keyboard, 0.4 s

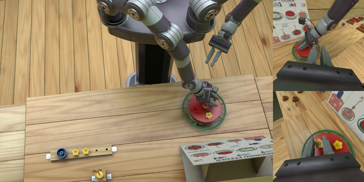R 361 1496 623, 67 72 -16, -24 0 -97, 28. L 324 1362 766, -47 45 -76, -84 1 54, 18. Base. Camera 1589, -2 91 41, 100 2 0

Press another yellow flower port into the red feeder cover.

R> d8 f7 w2 q1 x28
